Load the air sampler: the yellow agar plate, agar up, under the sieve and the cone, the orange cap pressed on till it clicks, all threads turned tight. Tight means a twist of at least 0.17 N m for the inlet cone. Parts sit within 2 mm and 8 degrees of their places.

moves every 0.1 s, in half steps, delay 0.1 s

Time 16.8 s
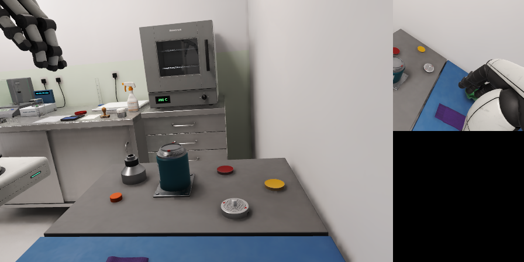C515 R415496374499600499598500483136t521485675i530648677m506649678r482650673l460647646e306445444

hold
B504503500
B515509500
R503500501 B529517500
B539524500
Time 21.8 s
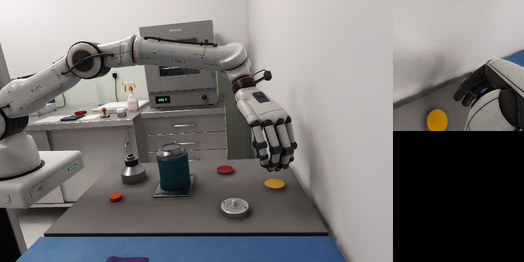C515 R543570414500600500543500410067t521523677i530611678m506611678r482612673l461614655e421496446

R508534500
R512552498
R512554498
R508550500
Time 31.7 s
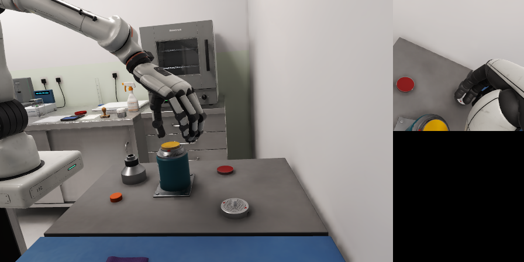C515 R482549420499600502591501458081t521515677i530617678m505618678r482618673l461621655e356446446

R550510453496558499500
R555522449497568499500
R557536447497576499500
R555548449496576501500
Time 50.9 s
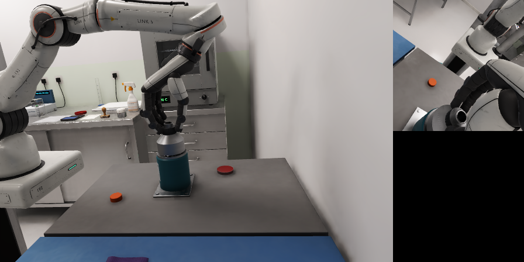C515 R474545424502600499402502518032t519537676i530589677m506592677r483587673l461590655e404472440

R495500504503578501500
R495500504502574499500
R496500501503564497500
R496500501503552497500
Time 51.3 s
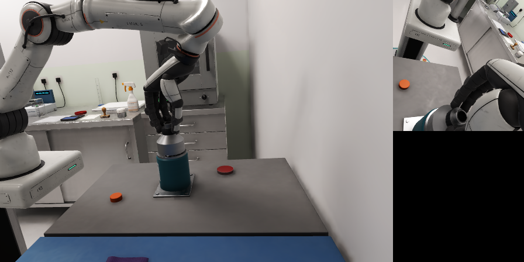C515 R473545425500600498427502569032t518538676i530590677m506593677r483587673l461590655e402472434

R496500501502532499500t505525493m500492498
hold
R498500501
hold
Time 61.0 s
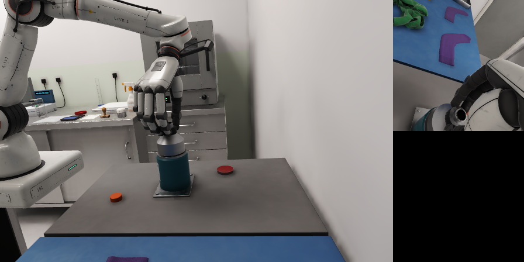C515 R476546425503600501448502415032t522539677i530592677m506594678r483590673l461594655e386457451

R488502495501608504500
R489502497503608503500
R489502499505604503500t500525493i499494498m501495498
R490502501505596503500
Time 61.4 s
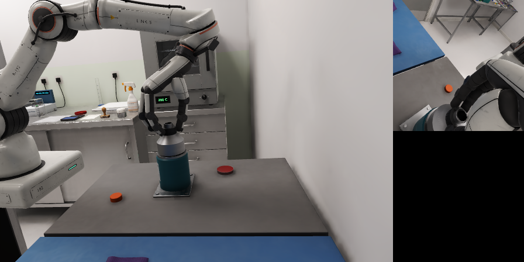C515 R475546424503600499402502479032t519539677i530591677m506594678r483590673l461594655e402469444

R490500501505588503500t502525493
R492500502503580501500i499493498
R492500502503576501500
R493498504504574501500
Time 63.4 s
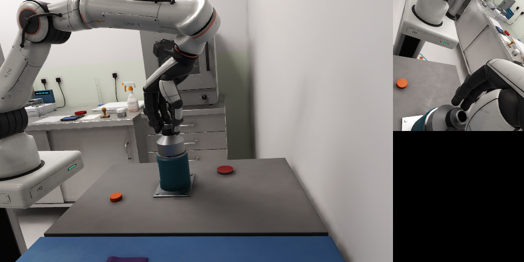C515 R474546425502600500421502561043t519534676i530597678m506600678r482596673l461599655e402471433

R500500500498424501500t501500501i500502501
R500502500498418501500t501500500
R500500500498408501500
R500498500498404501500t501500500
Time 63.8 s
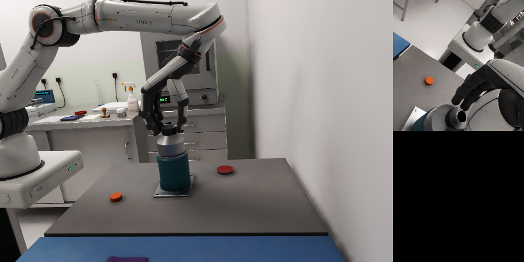C515 R474546424502600501400502507045t520533677i530599678m506600678r482600673l461603655e404472440

R500498500498402501500
R500498500497402499500
R499496503497402499500
R499496503497402499500
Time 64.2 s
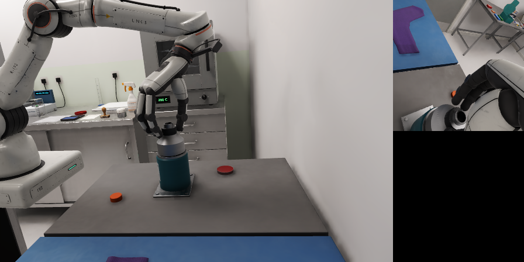C515 R475546424501600502421502439046t521532677i530599678m506600678r482600673l461603655e395464448

R501496502497402499500t500501500
R499496503499404498500
R499496503499404496500
R498496501499404496500t500501500
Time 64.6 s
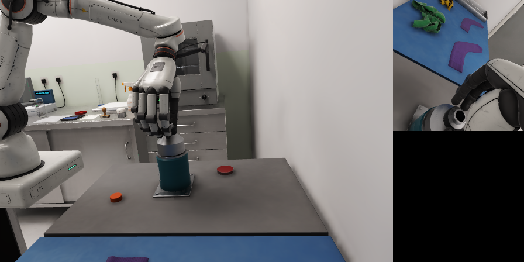C515 R475546425499600502484502401046t522533677i530599678m506600678r482600673l461603655e377453451

R496496501499400498500
R496496501499404496500
R496496501501412496500
R496496501501426496500
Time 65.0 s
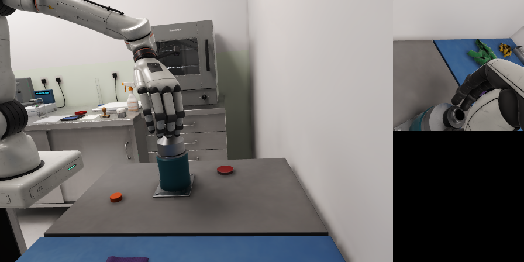C515 R475546426498600501553502415045t522533677i530599678m506600678r482600673l461603655e357446449

R497494499501446496500
R497496499501464497500
R497496499501484497500
hold
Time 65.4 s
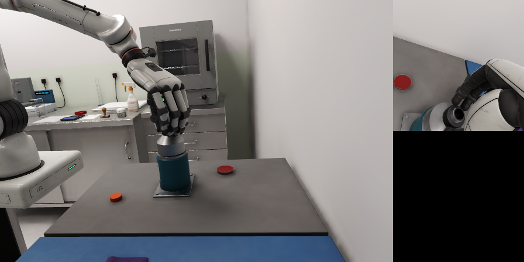C515 R475546426498600501584502446045t522534677i530599678m506600678r482600673l461603655e349445448

hold
hold
R500500500t500505500i499493500m500494500r500495500l500496500
R501502502500502500500t500510500m500489500l500490500
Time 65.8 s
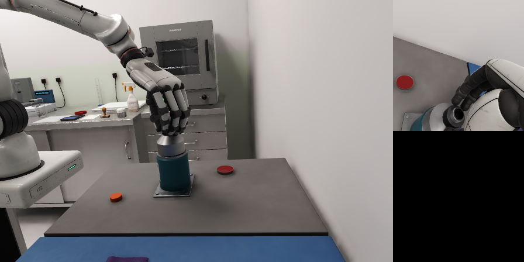C515 R475546426499600501585501447044t522534677i530599679m506600678r482600673l461603655e348445448

R499500503500504500500t500505500i500493500m500494500r500495500l500495500
R499500503500504500500t500501499i500497499r500494500l500495500
R500500500500506500500t501510498i500492498m500498499r500492500l500495500
R500500500500510500500t502519495i499488497m500495498
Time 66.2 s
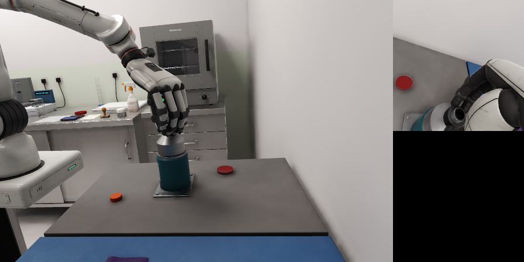C515 R475546426499600501584501445036t521537677i530594679m506593679r482592673l461595655e349445448

R498500501500524500500t504527493i499485496m500494497
R499500498500540500500
R499500498500562500500i499484496m501493498r500499500l500498500
R501500497501580502500
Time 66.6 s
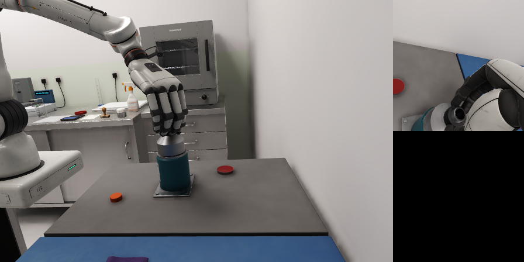C515 R475546427500600502569502428032t521539677i530594679m505592678r483587673l461591655e351445448

R501500497499594503500i499483495
R501500497499598503500
R499502496499598503500t503524493i499485496m500494498
R499502496501596504500t504523494
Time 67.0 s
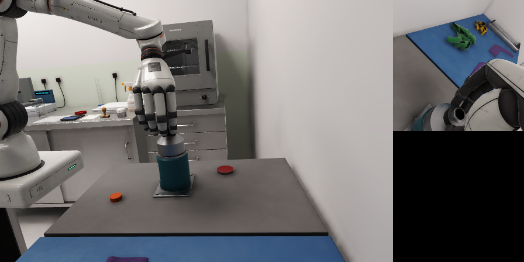C515 R475546426501600502506501400032t521539677i530593679m506592678r483586673l461589655e367449450

R499502496501598504500i499486496m500495498
R498502494501600504500t503522494
R496502495501598502500t503521494
R496502495503598501500
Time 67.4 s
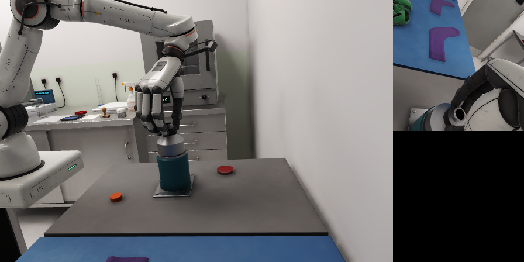C515 R475546426501600501437501422033t521538677i530593679m505592678r483586673l461589655e388458451

R494502495503598501500i500487496
R494502495503596501500t504522494i500486496
R494502495503598501500t504523494
R494500495503598501500t504525493i499486496
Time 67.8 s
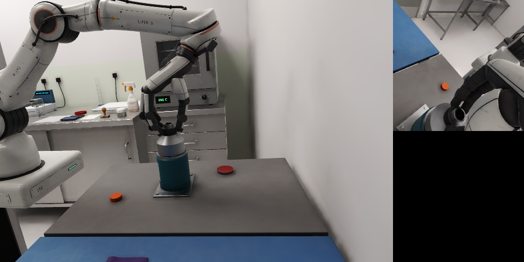C515 R475546426502600499401502484032t521538677i530593678m505591678r483586673l461589655e402470445

R494500495503590501500
R492500496504582501500
R493500498504578499500
R493498498502574499500
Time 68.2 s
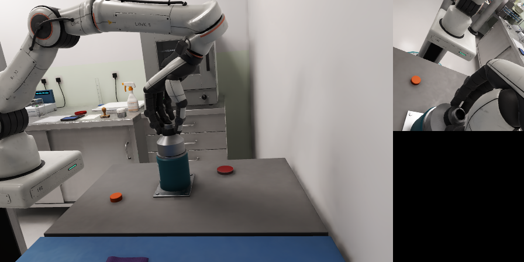C515 R474546426501600499413501549032t520538676i530593678m505591678r483586673l461589655e405474436

R493498498502562499500
R493498498504548499500
R493498498504528499500t507525493
hold
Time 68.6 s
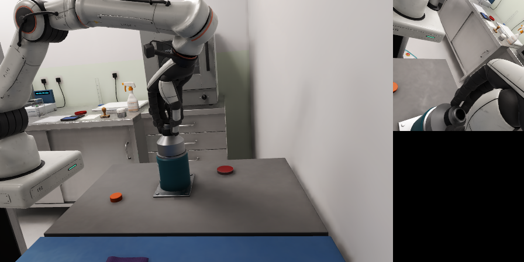C515 R474546426500600499440501580032t519538676i530593678m505592678r483586673l461589655e400470432

R493498498501502497500
hold
hold
Rt506521495i499488497
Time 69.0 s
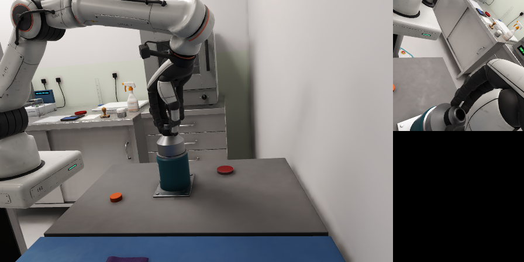C515 R474546426501600499442502582032t520538676i530593678m505592678r483586673l461589655e399469431

R493498498500498500500t502509498i500495499m500498499
Rt500499500i500501500m500501500
R493498498501498502500t500499500r500501500l500501500
R495498497501496502500t500499500i500502500m500502500r500503500l500503500
R497498499500490500500t501499500i500503500m500502500r500504500l500504500
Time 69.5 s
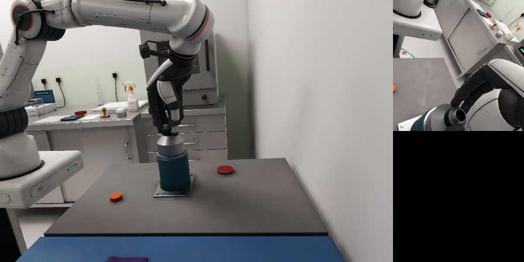C515 R474546426501600499441501581036t519535677i530593678m505593678r483587673l461589655e399469432

R498498501500476500500t501497500i500505500m500505500r500505500l500505500
R499500498499458498500t502496500i500505500m500506500r500511500l500511500
R500500500499442498500t502498500m501504500l500510500
R500500500500432500500t501500500
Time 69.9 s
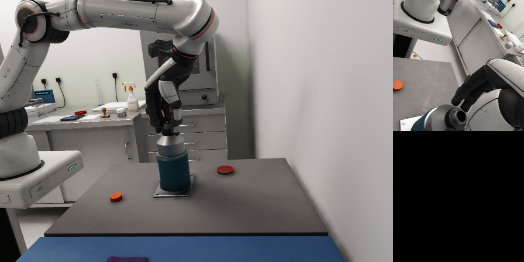C515 R474546425501600499427502569044t520533677i530599678m505598678r482594673l461596655e401471433

R500500500498424501500t500501500
R500500500498420501500t500501500
R500500500498414501500
R500500500498404501500
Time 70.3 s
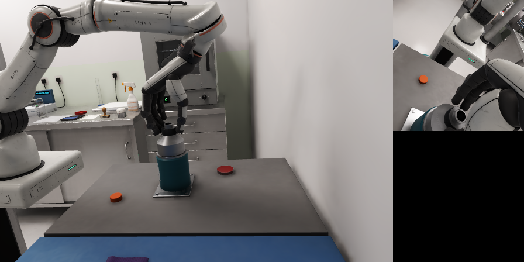C515 R474546425502600501402502520046t521533677i530600678m506600678r482600673l461603655e405473439

R500500500496394501500i500499500
R500498500496394499500
R501496502497392499500
R500494500497394499500
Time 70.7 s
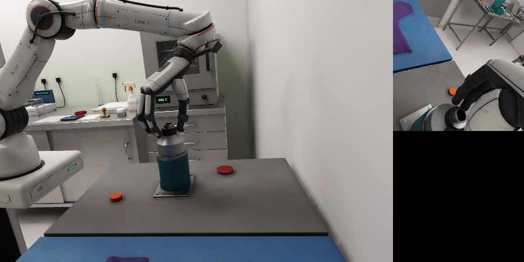C515 R475546425501600502416502446045t521533677i530599678m506600678r482600673l461603655e397465448

R501496502497394499500
R499496503499396498500
R499496503499398498500
R499496503499400496500
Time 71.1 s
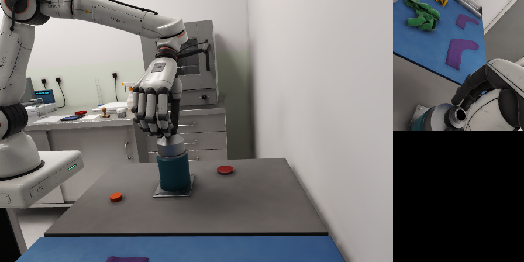C515 R475546425499600502479502402045t521533677i530599678m506600678r482600673l461603655e379453451

R497496503501402496500
R495496504501402497500
R494494502501404496500
R496496501501420496500
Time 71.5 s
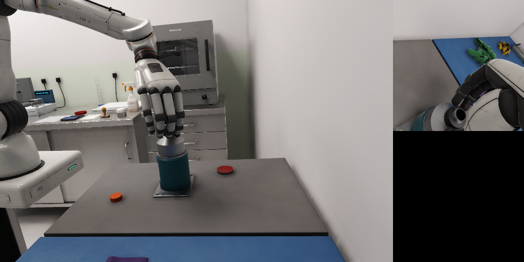C515 R475546426497600502552503415045t521533677i530599678m506600678r482600673l461603655e358446449

R496496501501434496500
R498496501501444496500
R497496499501452497500
R497496499501458497500
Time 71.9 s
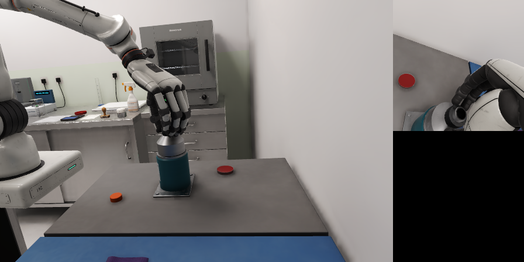C515 R475546427498600500588502453045t521533677i530599678m506600678r482600673l461603655e348445448

R497496499501460497500
R497496499501460497500
R499496498501460497500
R499498498503460497500
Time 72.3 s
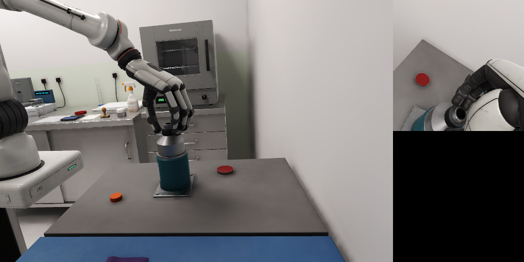C515 R474546427498600499598502483045t521533677i530599678m506600678r482600673l461603655e348445447

R497498499504460499500
R497498499502456499500
R500496500501454497500
R499496498501448497500
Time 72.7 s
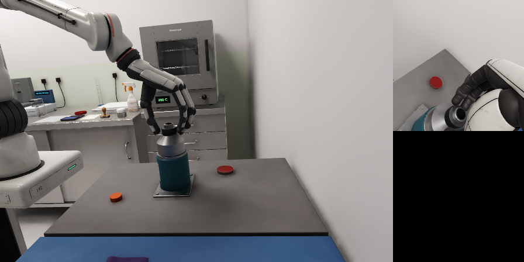C515 R474546427498600499599502514045t521533677i530599678m506600678r482600673l461603655e351445445

R497498499502442499500
R497498499502434499500
R497498497502428499500
R497498497503420501500
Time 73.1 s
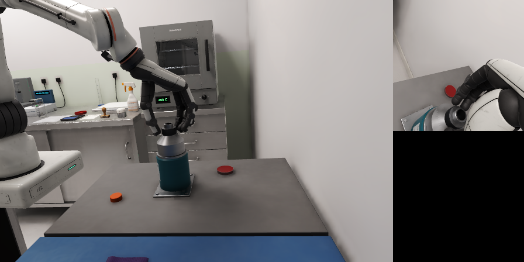C515 R474546427499600498583502555045t521533677i530599678m506600678r482600673l461603655e359447441

R497500497503412501500
R499500496501406502500
R499500496501404502500
R499500498501410502500
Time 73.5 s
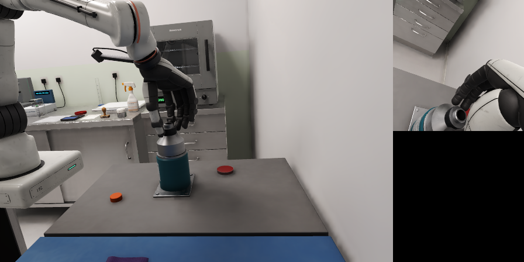C515 R474546426501600498532502595045t521533677i530599678m506600678r482600673l461603655e376453433

R497500499501426504500
R497500499501448504500
R500500500501474504500
hold
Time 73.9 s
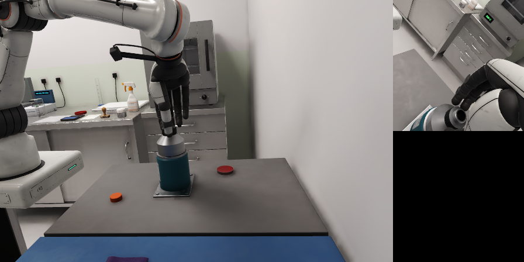C515 R474546426502600499477501597045t521533677i530599678m506600678r482600673l461603655e390462430

R497498499
hold
hold
hold
R497500499t500506500i500493500m500494500r500495500l500495500
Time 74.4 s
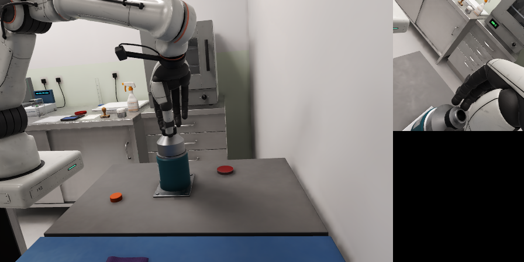C515 R474546426500600499474501597045t521533677i530599678m506600678r482600673l461603655e392463430

R497500499499502498500t500511500m500490500l500490500
R497500499499504498500t500505500i500493500m500495500r500495500l500495500
R498498501500504500500t500501499i500498499m500499499r500493500l500494500
R498500501500506500500t501510497i499494498m500497498r500493500l500496500
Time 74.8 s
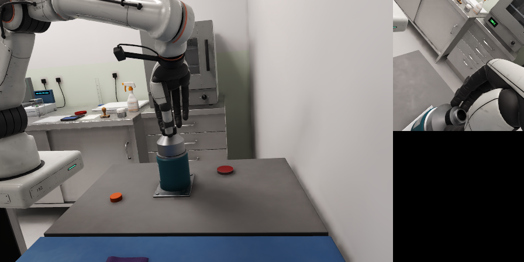C515 R474546426501600499476501597035t521537677i530593679m506594679r483594673l461595655e391463430

R497498499500510500500t502520495i499490497m500495498
R498496501500524500500t502522494i499489497m500494498
R498496501500542500500t502517496i500491498m500495499
R499496503500568500500i500490497m500494498
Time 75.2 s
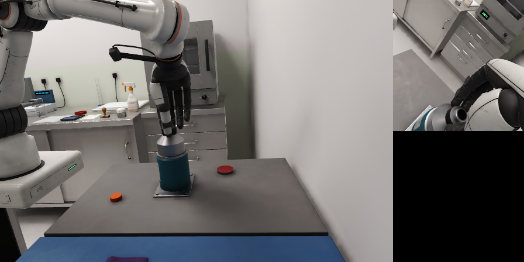C515 R474546426499600499490501599032t521540676i530592678m506594678r483588673l461591655e389462430

R499496503499586498500t502519495i499488497
R499496503499596498500t502522494i499487497m500493498
R501496502499598496500t502523493i499487496
R502496499499592496500t502524493i499485496m501491497r500498500l500498500
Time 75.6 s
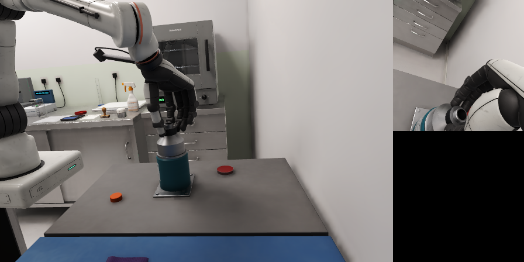C515 R474547427497600499552502586032t521540676i530592678m505594678r483588673l461591655e375453434

R500496500499582496500
R502496499499574496500
R501496497497566499500
R499498498497558499500
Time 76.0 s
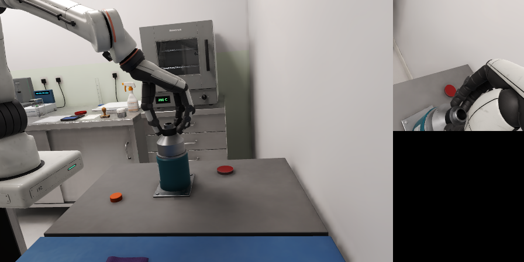C515 R474547427498600501592502540032t522540676i530592678m506594678r483586673l461589655e358447442

R499498498497552499500
R499498496497546499500
R501498496498542501500
R499498496498542501500
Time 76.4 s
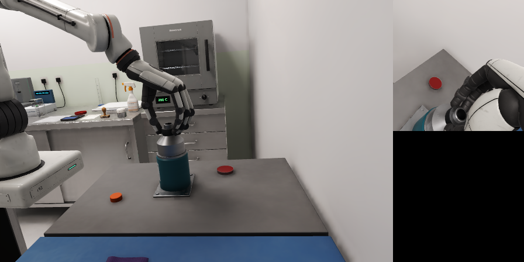C515 R474546427499600501600501503032t522540676i530592678m506594678r483586673l461589655e350445446

R499498496498538501500
R499498496498538501500
R498498494499540503500
R498498494499540503500
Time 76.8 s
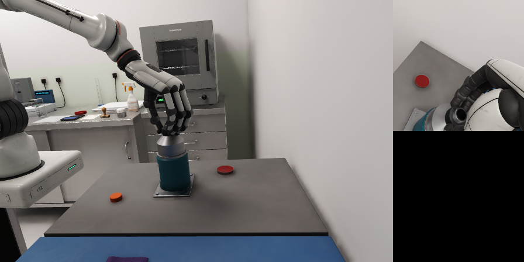C515 R475546427499600502596501473032t522540676i530592678m506594678r483586673l461589655e347445447

R498500494499542503500
R498500494499550503500
R498498494497556503500
R498500492497566503500
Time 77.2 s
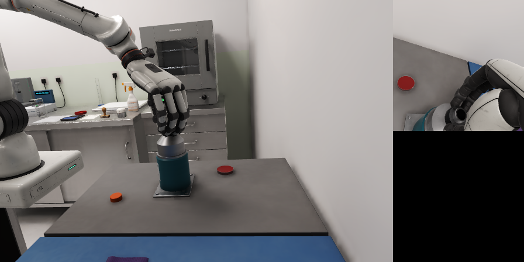C515 R475546427499600502581502442032t523539676i530592678m506594678r483586673l461589655e349445448

R498500492499576503500t499525493m500492498
R498500492499578503500
R496500493499574503500
R496500493501566504500
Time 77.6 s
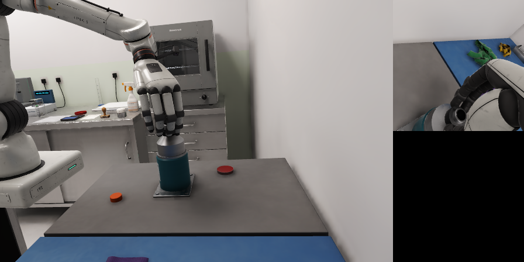C515 R476546427501600501538501408032t522539677i530591678m506593678r483586673l461589655e359447449

R494500494501556504500t499524493i499488496m500494497
R494500494501550504500
R494500495501548504500t500523494i499489497m500494498
R492500496501548504500
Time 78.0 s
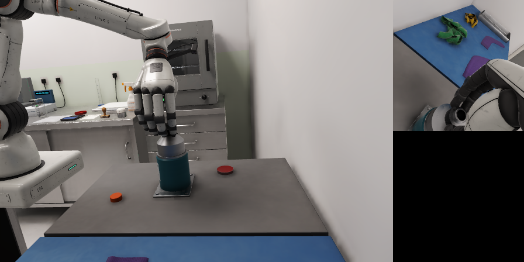C515 R476546426501600502498502400032t521538677i530591678m506593678r483586673l461589655e371450451

R492500496501550502500t500525493i499488497
R492500496501550502500
R491500497501550504500t502524494
R491500497503550503500
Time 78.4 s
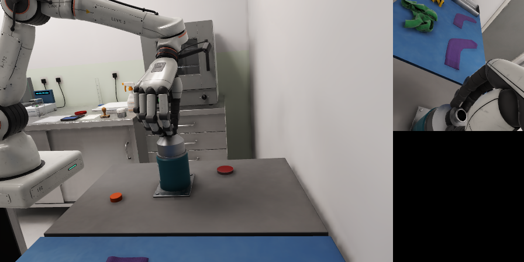C515 R476546425502600500462501408032t519538677i530590678m506594678r483586673l461589655e381455451

R491502497503550503500t504522494i499490497
R489502499503550503500t506521495i499492498
R489500499503550503500m500494498
R489500499503548501500t508520495i498493498
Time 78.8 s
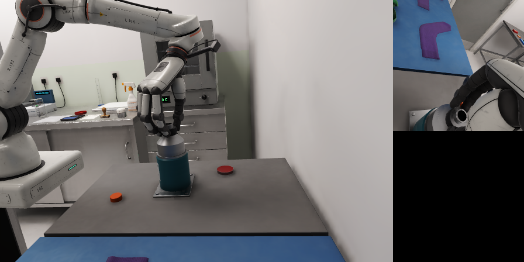C515 R476546425502600500432501427032t516538677i531589678m506593678r483586673l461589655e391460450

R492502500503546501500t509519495m500495498
R494502500503532501500t510519496i498493498m500496499
R496502499503516501500t512518496m500497499
Rt513519496
